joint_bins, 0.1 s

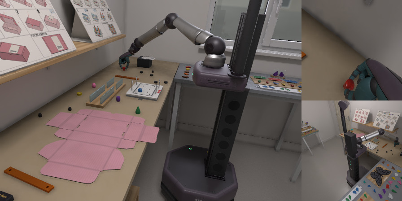R joints 35 73 4 49 32 31 -58, 703 -336 810, 0 0 -100, 100 -2 0, 12, tips 15 27 124, 15 65 125, 7 44 71, -10 40 63, -21 40 58. Torso joints 685. Base. Camera 173 1243 1294, 16 -89 -42, -97 -21 7

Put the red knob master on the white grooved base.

125 116 126 146 129 119 132 0 128 130 128 127 126 128 128 128 126 128 128 126 128 128 128 128 128 128 128
